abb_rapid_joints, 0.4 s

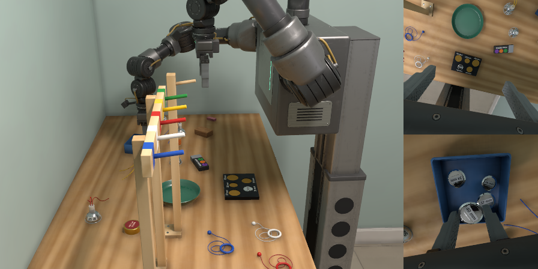R joints 84 42 -105 90 -71 -4 -35, 530 -341 59, -1 0 -100, -12 -99 0, 39. L joints 145 -2 -103 120 -46 39 -139, 316 -23 394, 0 0 -100, 0 -100 0, 110. Torso joints 779. Base. Camera 379 1221 769, -4 -91 -41, -100 5 -2
T_ROB_R: MoveAbsJ [83.6,41.8,-104.7,89.6,-71.2,-4.3,-35.5], vmax, fine, tool0;
T_ROB_R: g_MoveTo 39.1;
T_ROB_L: MoveAbsJ [144.7,-1.8,-103.0,119.7,-45.9,39.2,-138.8], vmax, fine, tool0;
T_ROB_L: g_MoveTo 110.0;
Set_torso [778.9];
Set_base [0.0,0.0,0.0];

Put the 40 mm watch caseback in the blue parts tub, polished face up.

T_ROB_R: MoveAbsJ [79.6,40.5,-105.6,85.9,-67.3,-6.5,-37.9], vmax, fine, tool0;
T_ROB_R: g_MoveTo 35.4;
T_ROB_L: MoveAbsJ [144.7,-1.8,-103.0,119.8,-45.9,39.2,-138.8], vmax, fine, tool0;
Set_base [0.1,0.0,0.0];
